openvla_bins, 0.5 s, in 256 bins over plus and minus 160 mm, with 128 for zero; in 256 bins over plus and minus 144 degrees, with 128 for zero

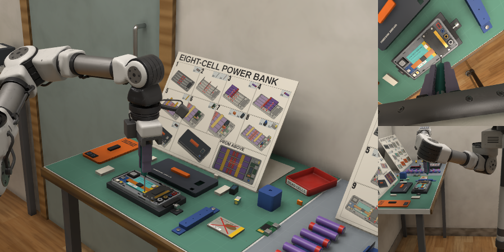R -102 90 1111, -3 92 38, 35 37 -86, 14. Base. Camera 1466, 3 -92 -38

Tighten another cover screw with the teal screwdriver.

127 128 128 130 77 107 0 128 128 128
